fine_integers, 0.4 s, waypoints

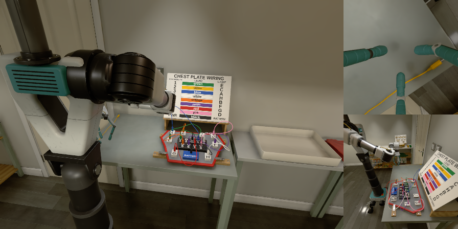R 410 138 927, -3 0 -100, -35 94 1, 49, tips 0 -31 199, 27 16 200, -27 15 199. Base. Camera -415 -365 1549, 88 12 -46, 14 -99 2
40996,13806,92676,5458,-30616,-70,4923,0,-3091,19945,2698,1564,19951,-2682,1546,19949,0,0,0

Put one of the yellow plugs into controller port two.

38265,22324,89553,8095,-30069,-142,4921,0,-3036,19940,2734,1555,19965,-2715,1554,19955,-1,5,0
